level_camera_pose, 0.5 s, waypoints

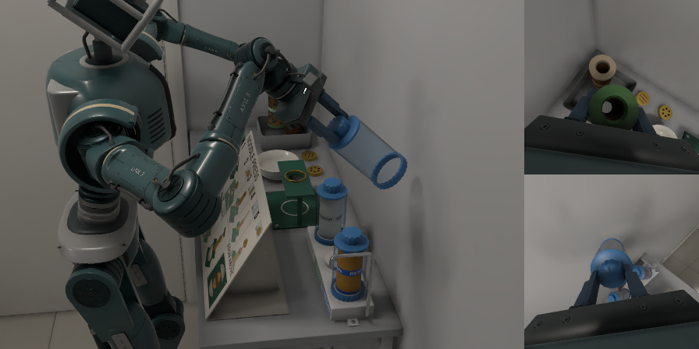R 135 570 1110, 72 69 10, -38 50 -78, 43. L 51 907 1955, 51 82 25, 45 0 -89, 56. Base. Camera 1070, 0 52 85, 100 1 0
R534642528572569510462550422043 L513727739551582525545500411056 B500500500

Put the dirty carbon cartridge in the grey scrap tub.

R534642527572569510462551422032 L512727741551582526546501411046
